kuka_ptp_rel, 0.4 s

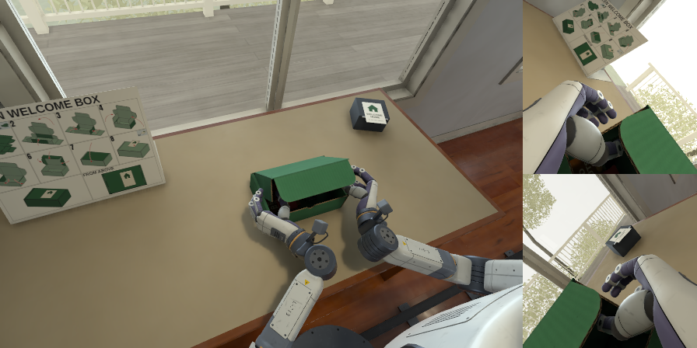R joints 12 19 -54 118 -58 -85 154, 522 -98 131, 94 28 -17, 29 -96 0, 32, tips 14 23 125, 23 70 126, 6 71 125, -10 40 66, -22 39 59. L joints 8 25 -47 122 -53 -77 154, 529 135 130, 93 -33 -18, -33 -94 1, 31, tips 15 -24 125, 21 -70 125, 4 -70 125, -13 -71 122, -27 -73 109. Torso joints 660. Base. Camera 178 357 775, 52 -28 -80, -37 -93 9

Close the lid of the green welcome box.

R: PTP_REL {A1 0.22, A2 -0.03, A3 -0.25, A4 -0.23, A5 0.04, A6 -0.15, A7 0.18}
L: PTP_REL {A1 0.08, A2 -0.07, A3 0.04, A4 -0.21, A5 0.05, A6 0.11, A7 0.05}
